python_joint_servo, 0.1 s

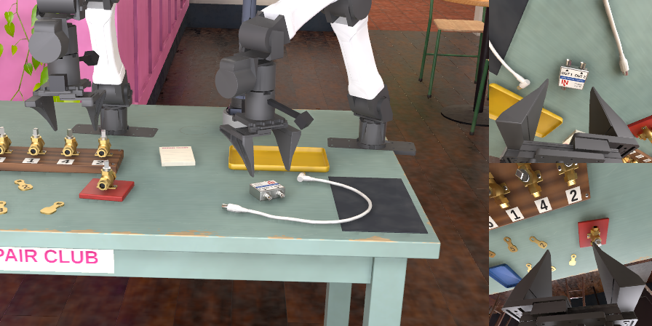R joints 0 22 79 77 87 -1, 399 -291 919, 5 6 -100, -2 100 6, 75. L joints 38 27 86 67 91 -109, 404 84 856, 1 2 -100, 54 -84 -1, 75. Camera 1857 145 1390, -94 -7 -34, -9 100 3
right.servo_j([-0.001, 0.381, 1.370, 1.338, 1.515, -0.015])
right.gripper.move(0.075)
left.servo_j([0.671, 0.475, 1.494, 1.176, 1.590, -1.898])
left.gripper.move(0.075)

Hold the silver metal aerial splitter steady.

left.servo_j([0.672, 0.475, 1.506, 1.154, 1.593, -1.899])
